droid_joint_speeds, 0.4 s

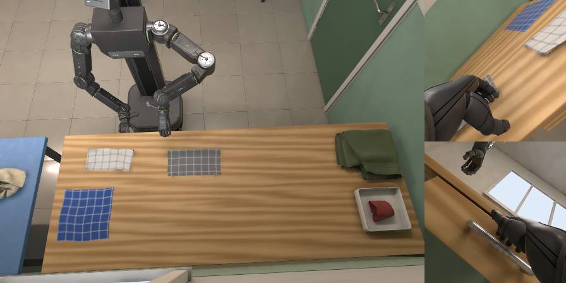R joints 14 24 -69 80 -100 -59 129, 491 -46 687, 89 18 -42, 41 8 91, 0, tips 54 80 67, 20 68 88, 4 71 94, -11 66 89, -26 58 76. L joints 81 54 -89 113 50 -67 63, 546 195 871, 0 0 -100, -100 5 0, 44, tips 13 -11 104, 18 -68 105, 3 -67 105, -10 -68 102, -23 -69 92. Torso joints 641. Base. Camera 1181 428 2217, -38 2 -92, 5 100 0

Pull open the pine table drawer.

[0.02, -0.04, -0.02, -0.10, -0.03, -0.02, 0.07, 1.00, 0.000, 0.000, 0.000, 0.000, 0.000, 0.000, 0.000, 0.000, 0.000, 0.000, 0.000, 0.000, 0.000, 0.000, 0.000, 0.00, 0.00, 0.00, 0.00, 0.00, 0.00, 0.00, 0.45, 0.000, 0.000, 0.000, 0.000, 0.000, 0.000, 0.000, 0.000, 0.000, 0.000, 0.000, 0.000, 0.000, 0.000, 0.000, 0.000, 0.000, 0.000, 0.000]
